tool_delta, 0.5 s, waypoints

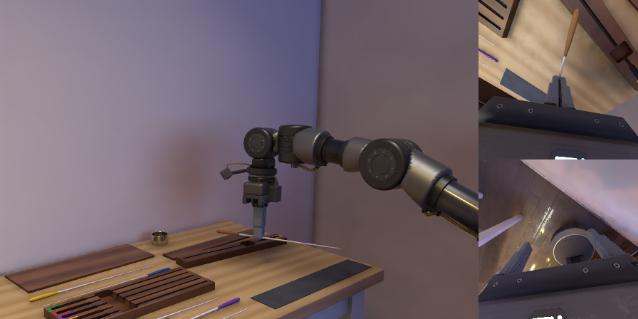R 758 430 1245, 0 100 0, 100 0 -2, 110. L 51 374 1203, -3 99 -10, 39 11 92, 2. Camera 462, 0 17 99, 100 -1 0

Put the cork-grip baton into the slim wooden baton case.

R500500500 L514525492509510567498
